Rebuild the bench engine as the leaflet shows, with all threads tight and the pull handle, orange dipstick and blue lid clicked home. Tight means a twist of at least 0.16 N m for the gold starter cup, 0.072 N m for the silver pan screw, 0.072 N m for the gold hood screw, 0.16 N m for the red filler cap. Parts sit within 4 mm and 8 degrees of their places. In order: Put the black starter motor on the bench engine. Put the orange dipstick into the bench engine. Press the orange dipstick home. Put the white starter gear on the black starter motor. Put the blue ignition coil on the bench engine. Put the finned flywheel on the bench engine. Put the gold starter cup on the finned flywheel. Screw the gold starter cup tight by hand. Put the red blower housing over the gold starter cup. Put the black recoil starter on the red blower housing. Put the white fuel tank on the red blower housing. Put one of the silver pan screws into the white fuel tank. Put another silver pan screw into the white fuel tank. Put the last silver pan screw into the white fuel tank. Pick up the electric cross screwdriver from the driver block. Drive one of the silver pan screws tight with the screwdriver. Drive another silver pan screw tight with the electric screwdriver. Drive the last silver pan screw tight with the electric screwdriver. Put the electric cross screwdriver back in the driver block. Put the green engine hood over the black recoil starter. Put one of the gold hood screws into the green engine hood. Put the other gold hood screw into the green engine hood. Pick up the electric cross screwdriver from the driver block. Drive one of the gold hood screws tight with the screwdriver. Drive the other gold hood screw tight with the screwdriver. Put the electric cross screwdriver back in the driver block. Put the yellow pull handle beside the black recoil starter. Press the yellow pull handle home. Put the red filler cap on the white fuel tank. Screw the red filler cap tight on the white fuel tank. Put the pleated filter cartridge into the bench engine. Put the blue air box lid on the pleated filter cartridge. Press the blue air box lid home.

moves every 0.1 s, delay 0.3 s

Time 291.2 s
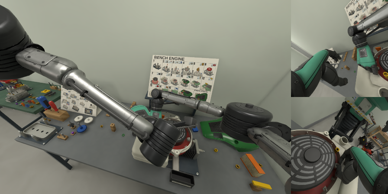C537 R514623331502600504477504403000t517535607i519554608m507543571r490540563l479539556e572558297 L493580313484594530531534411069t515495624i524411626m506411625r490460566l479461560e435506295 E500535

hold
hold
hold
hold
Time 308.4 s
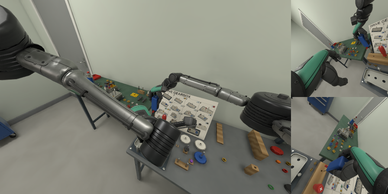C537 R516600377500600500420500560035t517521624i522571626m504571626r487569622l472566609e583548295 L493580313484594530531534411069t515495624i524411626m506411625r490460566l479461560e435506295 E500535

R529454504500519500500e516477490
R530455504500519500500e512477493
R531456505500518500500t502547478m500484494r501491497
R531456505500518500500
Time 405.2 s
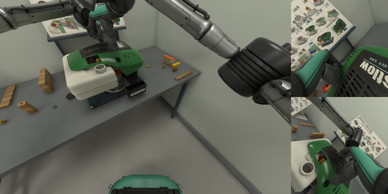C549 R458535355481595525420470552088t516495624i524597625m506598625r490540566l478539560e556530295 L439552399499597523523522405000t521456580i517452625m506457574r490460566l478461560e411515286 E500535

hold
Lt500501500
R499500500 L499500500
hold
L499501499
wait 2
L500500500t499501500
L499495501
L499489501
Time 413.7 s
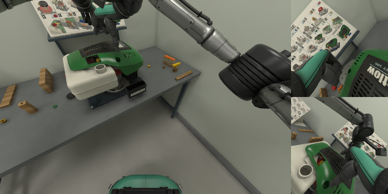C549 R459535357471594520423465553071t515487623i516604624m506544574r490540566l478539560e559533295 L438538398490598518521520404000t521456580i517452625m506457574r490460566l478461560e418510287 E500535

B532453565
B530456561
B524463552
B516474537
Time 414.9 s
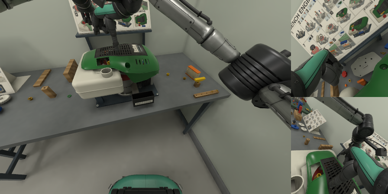C549 R459534357471594520423465553071t515487623i516604624m506544574r490540566l478539560e559532295 L438538398490598518521520404000t521456580i517452625m506457574r490460566l478461560e418510287 E500535

hold
hold
hold
hold
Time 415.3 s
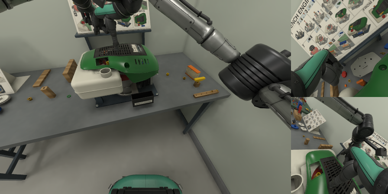C549 R459535357471594520423465553071t515487623i516604624m506544574r490540566l478539560e558532295 L438538398490598518521520404000t521456580i517452625m506457574r490460566l478461560e417510287 E500535

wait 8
R511501499500500499500t500509502i499496501
R523504499499499498500t500514502i499491501
R538507500498499498500t500515500i500488501
R548509500497499497500t500511496
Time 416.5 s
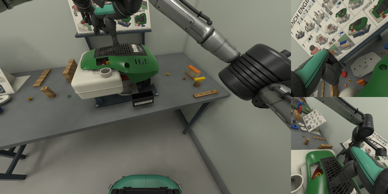C549 R459535356471594520423465553071t515488623i516604624m506544574r490540566l478539560e558532295 L438538398490598518521520404000t521456580i517452625m506457574r490460566l478461560e418510287 E500535

R553511499497499496500t500509490
R552512499497498496500t501512483i500494490
R552514500497498496500i500491486e534507488
R552515500497498496500t501511491i501490483e533506487
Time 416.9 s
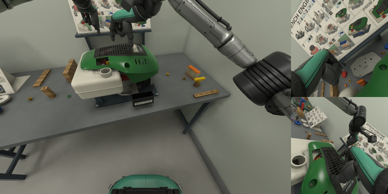C549 R474537356474595518422468553048t515504624i515590627m506544574r490540566l478539560e569536293 L438538398490598518521520404000t521456580i517452625m506457574r490460566l478461560e417510287 E500535

R551516500497498496500t500511497i501491489e530507486
R550518500497499496500t501511499i501490495e527508485
R550519501497499496500t501509500i501490499e525507484
R550520500497498496500t501505500i501492500e524507484
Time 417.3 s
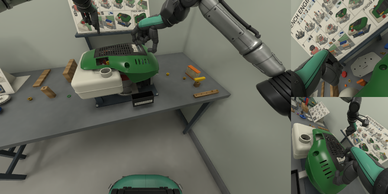C549 R496543356478597514419474552030t516517607i516580613m506544574r490540566l478539560e584539288 L438538398490598518521520404000t521456580i517452625m506457574r490460566l478461560e417510287 E500535

R549521500497498496500t500500498i501495498m500500499r500500499l501500499e522506484
R549522501498499496500t499492500i500498500m500500499r500501500l501500500
R548522502498499496500t499498500i500497500m500500501r500501500
R548524501497498495500t500502501m500500501r500500501
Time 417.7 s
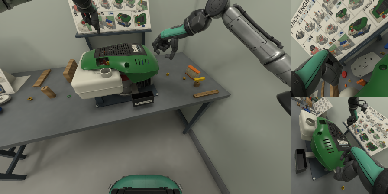C549 R520552356484598509416481551012t518529607i517568608m506544574r490540566l478539560e595542281 L438538398490598518521520404000t521456580i517452625m506457574r490460566l478461560e417510287 E500535

R547524500497498495500t500504500
R547525501498499496500t501504500
R547526500498499496500t501510496i502490496m500500498r500500498l500500499
R547526500498499496500t500501500i500499500m500501500r500500499l500501500
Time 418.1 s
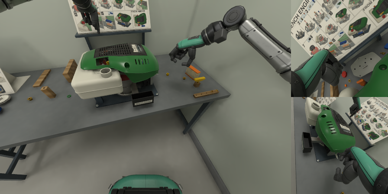C549 R541563357490599506414488550012t517527607i518565608m506543574r490540566l479539559e603545275 L438538398490598518521520404000t521456580i517452625m506457574r490460566l478461560e417510287 E500535

R546526500497498496500t501503498i501496498m500500499l500500499e508500491
R546526500497498496500t500496502i499505502m500500501r500500501l500500501
R546526500498499496500t500498501
R547526499
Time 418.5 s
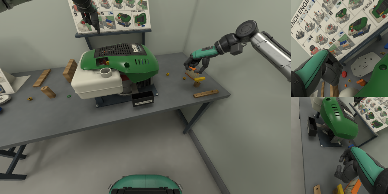C549 R561574356495600503413494549005t517532605i518560606m506544574r490540565l479539559e607548269 L438538398490598518521520404000t521456580i517452625m506457574r490460566l478461560e417510287 E500535

R547527499
R546526499500500499500
R542524498
R537521498
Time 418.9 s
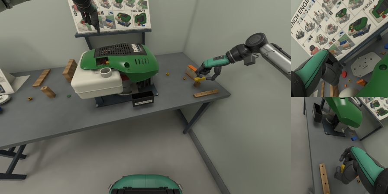C549 R578584356499600500412499547009t518530606i518564607m506543574r490540566l479539560e610548266 L438538398490598518521520404000t521456580i517452625m506457574r490460566l478461560e417510287 E500535

R527516498
R517509499
R508503499
R502500500
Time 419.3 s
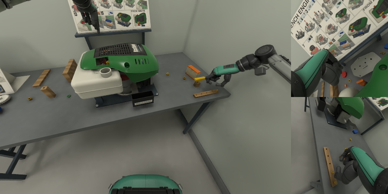C549 R598595355499600500412500547009t518530606i518564608m506543574r490540566l479539560e610550265 L438538398490598518521520404000t521456580i517452625m506457574r490460566l478461560e417510287 E500535

hold
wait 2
R500503501
R500507502500499500500
R500511502
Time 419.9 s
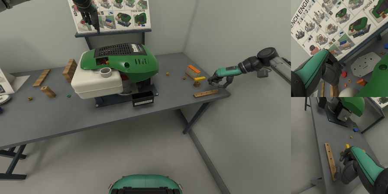C549 R601597355500600500412500547009t518530606i518564608m506543574r490540566l479539560e610551265 L438538398490598518521520404000t521456580i517452625m506457574r490460566l478461560e417510287 E500535

R500513502
R500511500
R499508500
hold
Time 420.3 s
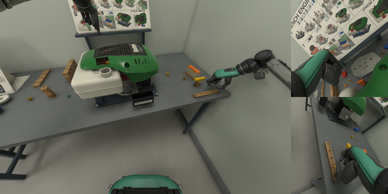C549 R601600356500600500412500547009t518530606i518564608m506543574r490540566l479539560e608551267 L438538398490598518521520404000t521456580i517452625m506457574r490460566l478461560e417510287 E500535

hold
hold
R501501499
R500503499
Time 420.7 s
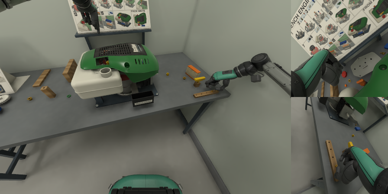C549 R601603356500600500412500547009t518530606i518564608m506543574r490540566l479539560e607553267 L438538398490598518521520404000t521456580i517452625m506457574r490460566l478461560e417510287 E500535

R500504500
R500505500
R500505500
R500505500e500498500
R500504500
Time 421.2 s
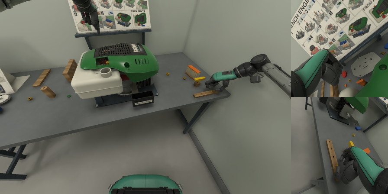C549 R601604356500600500412500547009t518530606i518564608m506543574r490540566l479539560e607553267 L438538398490598518521520404000t521456580i517452625m506457574r490460566l478461560e417510287 E500535

R500504499
R500505499
R500504500
R500503500
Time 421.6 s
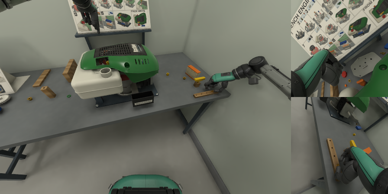C549 R601607356500600500412500547009t518530606i518564608m506543574r490540566l479539560e607553267 L438538398490598518521520404000t521456580i517452625m506457574r490460566l478461560e417510287 E500535

R500502500
R500502500
R500503499
R500500500
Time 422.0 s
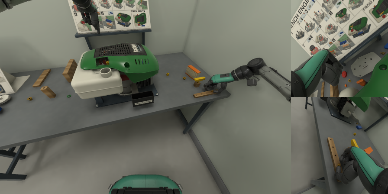C549 R601608356500600500412500547009t518530606i518564608m506543574r490540566l479539560e607554267 L438538398490598518521520404000t521456580i517452625m506457574r490460566l478461560e417510287 E500535

hold
hold
Ri499501501
hold
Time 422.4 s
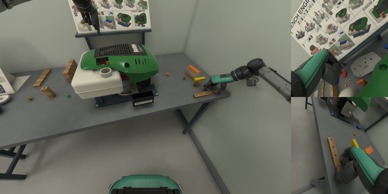C549 R601609357500600500412500547009t517530606i518564607m506543574r490540566l479539560e607554268 L438538398490598518521520404000t521456580i517452625m506457574r490460566l478461560e417510287 E500535

hold
R500499499
R501498499
R501497499i500501501
R501497499500500499500
Ri500499500
hold
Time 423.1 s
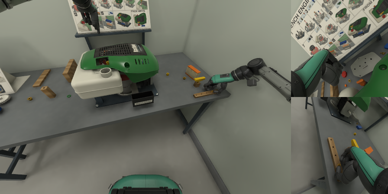C549 R601609356500600500412500547009t517530606i518564608m506543574r490540566l479539560e607554267 L438538398490598518521520404000t521456580i517452625m506457574r490460566l478461560e417510287 E500535

Ri500499499
Rt500505500i501494499
hold
hold
Ri500495500
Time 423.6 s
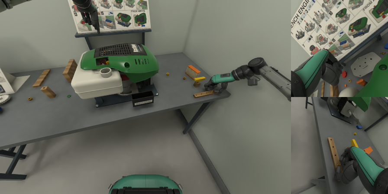C549 R601608356501600500412501547009t517530606i518564608m506543574r490540566l479539560e607553267 L438538398490598518521520404000t521456580i517452625m506457574r490460566l478461560e417510287 E500535

Rt500501500i500495500
Rt500501500
Rt500498500i500499500
Rt500500499i500500499m500500499r500500499l500500499
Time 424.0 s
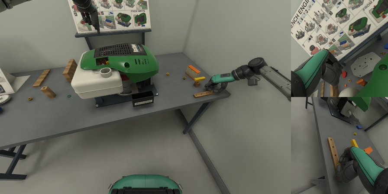C549 R601608356501600500412501547002t517534606i518559608m506543574r490540566l479539560e607553267 L438538398490598518521520404000t521456580i517452625m506457574r490460566l478461560e417510287 E500535

Rm500500498r500500498l500500498
Rt500502499i500498499m500500497r500500497
Rl500501498
Rm500500498
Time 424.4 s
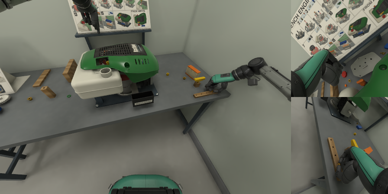C549 R601608356501600500412501547001t517534607i519556608m506543574r490540566l479539560e607553267 L438538398490598518521520404000t521456580i517452625m506457574r490460566l478461560e417510287 E500535

hold
R500497500r500501499
R500494500l501500499
R500492500
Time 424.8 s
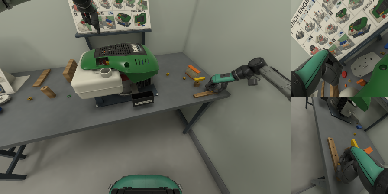C549 R601608356501600500412501547000t517534606i519555607m506543571r490540563l478540557e607553267 L438538398490598518521520404000t521456580i517452625m506457574r490460566l478461560e417510287 E500535

R500492499t500501500i500499500
R500491499
R500489500
R498486500
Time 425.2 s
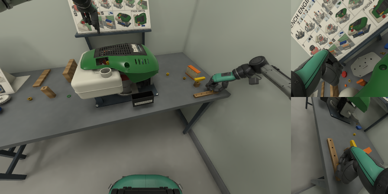C549 R601606356501600500412501547000t517535606i519554607m506543570r490541563l479540557e607553267 L438538398490598518521520404000t521456580i517452625m506457574r490460566l478461560e417510287 E500535

R496484499500499500500i500498500
R487480497500498500500
R473475495500495500500t500502499
R461473493500493500500
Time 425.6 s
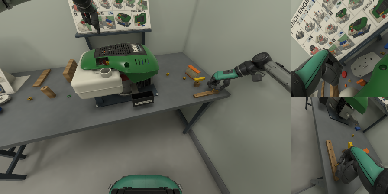C549 R601602356501600500412501547000t517535606i519554608m506543570r490541562l479540556e608552266 L438538398490598518521520404000t521456580i517452625m506457574r490460566l478461560e417510287 E500535

R457473492500492501500
R457474492500492501500t500502500e501494501
R458474493500493500500
R457474493500493500500
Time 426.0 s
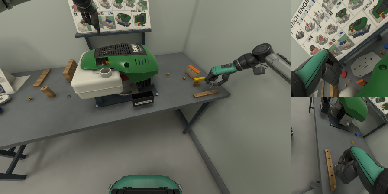C549 R591592354501600500409501541000t517535606i519554608m506543570r490541562l479540556e610550265 L438538398490598518521520404000t521456580i517452625m506457574r490460566l478461560e417510287 E500535

R456475493499492501500
R456475493499492501500
R456476493500493500500
R456476494500493500500
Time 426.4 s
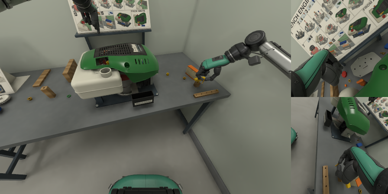C549 R573581351501600501405501531000t517535607i519554608m506543570r490541562l479540556e610548266 L438538398490598518521520404000t521456580i517452625m506457574r490460566l478461560e417510287 E500535

R456477494500492501500e485493516
R455477494500492501500e484491517
R455477494500493500500
R455478493500493500500
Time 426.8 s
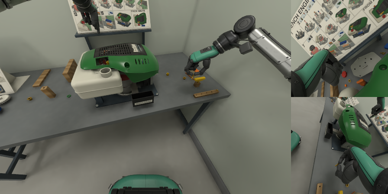C549 R556572349501600500402501521000t517535607i519554609m506543570r490541562l479540556e605546272 L438538398490598518521520404000t521456580i517452625m506457574r490460566l478461560e417510287 E500535

R455478494500492501500
R454479494500492501500
R454479494500493500500i501498498
R454480494500493500500
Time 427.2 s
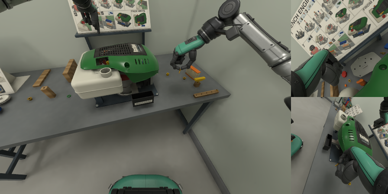C549 R537562346501600500401501510000t517535607i519554609m506543570r490541562l479540556e597543280 L438538398490598518521520404000t521456580i517452625m506457574r490460566l478461560e417510287 E500535

R454480494500493500500e469485516
R454481495500493500500
R453482495501493500500
R452483495501492501500
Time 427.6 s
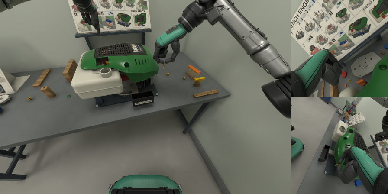C549 R515552343500600500400500497000t517535607i519554608m506543570r490541562l479540556e585539288 L438538398490598518521520404000t521456580i517452625m506457574r490460566l478461560e417510287 E500535

R452483495500492501500
R456489496500493500500
R462498497501493500500
R474507498501495501500
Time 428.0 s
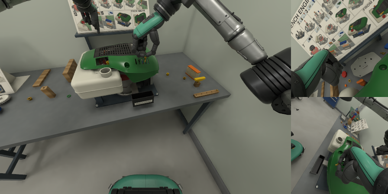C549 R495545341500600500401500486000t517535607i519554608m506543570r490541562l479540556e569533293 L438538398490598518521520404000t521456580i517452625m506457574r490460566l478461560e417510287 E500535

R489512499
R499511500e502504501
R501505500500500500500e502499500
hold
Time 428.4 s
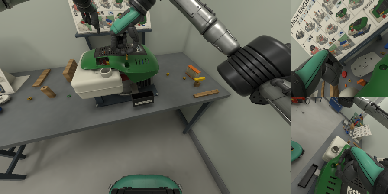C549 R479543340500600501403500477000t517535607i519554608m506543570r490541562l479540556e555529295 L438538398490598518521520404000t521456580i517452625m506457574r490460566l478461560e418510287 E500535

hold
hold
hold
hold
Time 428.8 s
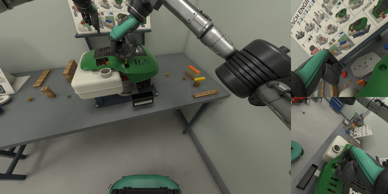C549 R479547340500600500403500476000t517535607i519554608m506543570r490541562l479540556e555530295 L438538398490598518521520404000t521456580i517452625m506457574r490460566l478461560e417510287 E500535

hold
hold
hold
R500501500500500498500
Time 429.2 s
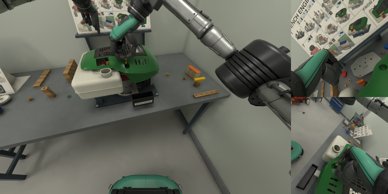C549 R479547340500600500403500476000t517535607i519554608m506543570r490541562l479540556e555531295 L438538398490598518521520404000t521456580i517452625m506457574r490460566l478461560e417510287 E500535

R500502500500500495500
R499502499501500494500
R499502499501500494500
R500503499501500494500
R500503500500500494500
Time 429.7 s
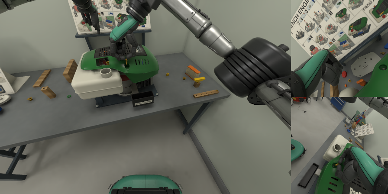C549 R479547340503600500403503476000t517535607i519554608m506543570r490541562l479540556e554530295 L438538398490598518521520404000t521456580i517452625m506457574r490460566l478461560e417510287 E500535

R500504500500500495500
R500505499
R500504499
hold
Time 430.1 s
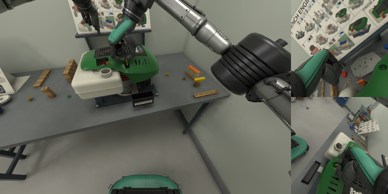C549 R479549340513599501404513476000t517535607i519554608m506543570r490541562l479540556e551528295 L438538398490598518521520404000t521456580i517452625m506457574r490460566l478461560e417510287 E500535

hold
hold
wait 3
R500500500
R500502499501500500500
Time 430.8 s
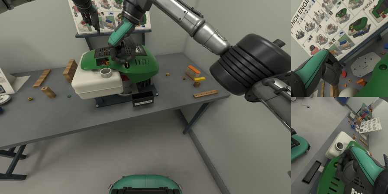C549 R479550340514599501404514476000t517535607i519554608m506543570r490541562l479540556e550528295 L438538398490598518521520404000t521456580i517452625m506457574r490460566l478461560e417510287 E500535

R499503499
R500502500
R500502500
hold
R500501500
R500501500
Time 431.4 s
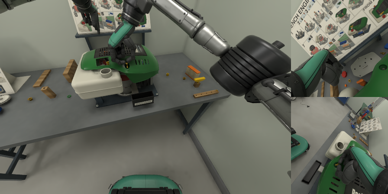C549 R479551340514599502404515476000t517535607i519554608m506543570r490541562l479540556e551529295 L438538398490598518521520404000t521456580i517452625m506457574r490460566l478461560e417510287 E500535

R500502500
R500503499
R500503499
R500503500
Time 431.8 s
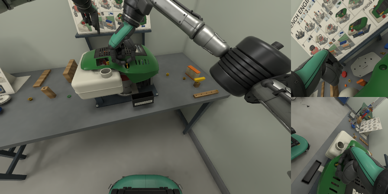C549 R479552340514599502404515476000t517535607i519554608m506543570r490541562l479540556e551529295 L438538398490598518521520404000t521456580i517452625m506457574r490460566l478461560e417510287 E500535

R500502500
R500503500t501503498i500499500
R500499500
hold
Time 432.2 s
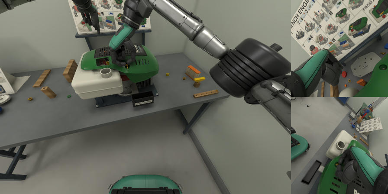C549 R479553340514599502404514477000t517535607i520554607m506543570r490541562l479540556e551530295 L438538398490598518521520404000t521456580i517452625m506457574r490460566l478461560e417510287 E500535

hold
hold
hold
hold
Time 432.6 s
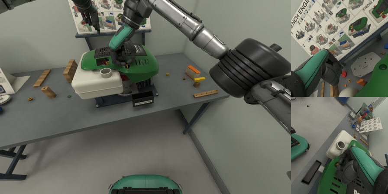C549 R479553340514599502404514476000t518535607i519554608m506543570r490541562l479540556e551530295 L438538398490598518521520404000t521456580i517452625m506457574r490460566l478461560e417510287 E500535

hold
R500501500
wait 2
R500501500500501500500t500502499
Rt500501500i500499500
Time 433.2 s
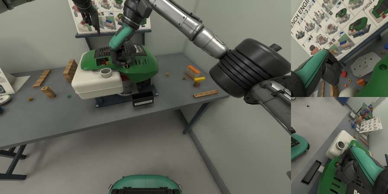C549 R479553340514599502404514476000t518535607i519554608m506543570r490541562l479540556e551530295 L438538398490598518521520404000t521456580i517452625m506457574r490460566l478461560e417510287 E500535

Rt500499500i500501500
Rt500498500i500502500
Rt500498500i500503500
R500499500t500497500i499504501
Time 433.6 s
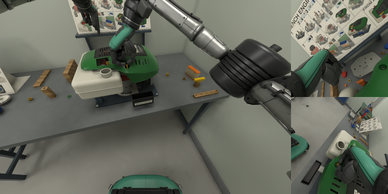C549 R479553340514599502404514477000t518535607i519554607m506543570r490541562l479540556e552530295 L438538398490598518521520404000t521456580i517452625m506457574r490460566l478461560e417510287 E500535

R500494500t500494500i499509501m500500501r500500501l500500501
R500488500t500496500i498510501m500500502r500500502l500500502
R500484499t500499500i499507500m500500503
R500482499t500501500i499502500r500500502
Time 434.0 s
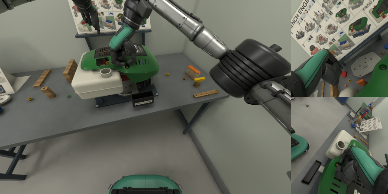C549 R479553340514599502404514477001t518533607i519555607m506543570r490541562l479540556e552530295 L438538398490598518521520404000t521456580i517452625m506457574r490460566l478461560e417510287 E500535

R500484500m500500502l500499501
R500489500r500499501
Rr500499501
R500498500l500500501
